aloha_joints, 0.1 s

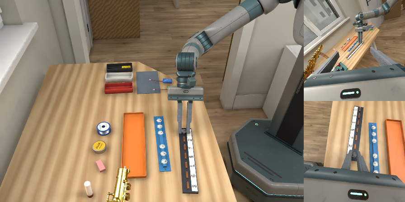R joints 47 29 -39 88 -124 79 -11, 746 -167 23, 35 38 -86, 73 -69 0, 19. L joints 43 41 -20 90 107 -74 108, 686 216 232, 25 -91 -34, -93 -13 -35, 128. Torso joints 682. Camera 1306 274 774, -51 -57 -65, -75 67 0
[0.754, 0.723, -0.349, 1.571, 1.874, -1.283, 1.879, 1.00, 0.821, 0.503, -0.681, 1.533, -2.167, 1.382, -0.200, 0.15, 0.682]

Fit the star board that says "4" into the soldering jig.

[0.755, 0.723, -0.349, 1.570, 1.874, -1.283, 1.879, 1.00, 0.821, 0.502, -0.682, 1.531, -2.168, 1.381, -0.200, 0.24, 0.682]
